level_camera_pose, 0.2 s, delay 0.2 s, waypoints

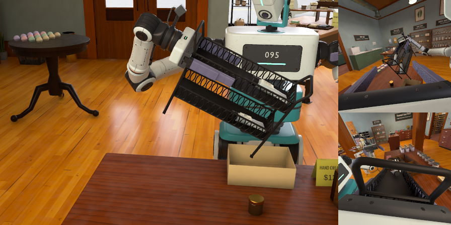R 170 262 994, 89 42 -15, -29 28 -92, 100. L 527 258 1070, -93 7 -35, -35 -1 93, 128. Camera 635, 0 36 93, 100 0 0
R543566499589542485471528408100 L632565517407507465465499593128

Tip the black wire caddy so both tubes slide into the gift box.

R543570506593531481467552421090 L632565518
